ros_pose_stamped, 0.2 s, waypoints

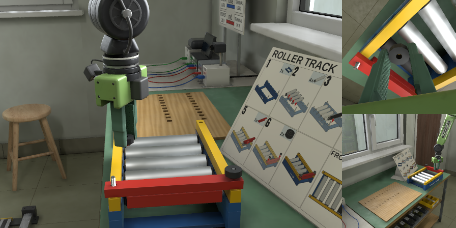R 676 -48 141, 0 0 -100, 78 63 1, 29. Base. Camera 427 -699 434, 44 84 -32, 88 -47 -2
pose: {position: {x: 0.6757, y: -0.0483, z: 0.1412}, orientation: {x: 0.431, y: 0.903, z: 0.003, w: 0.001}}
gripper: {position: 0.0287}
base: {forward: 0.0000, left: 0.0000, turn_left: 0.000}

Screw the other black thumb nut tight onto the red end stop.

pose: {position: {x: 0.6439, y: -0.0925, z: 0.1392}, orientation: {x: 0.326, y: 0.945, z: 0.003, w: 0.001}}
gripper: {position: 0.0012}
base: {forward: 0.0000, left: -0.0001, turn_left: 0.000}
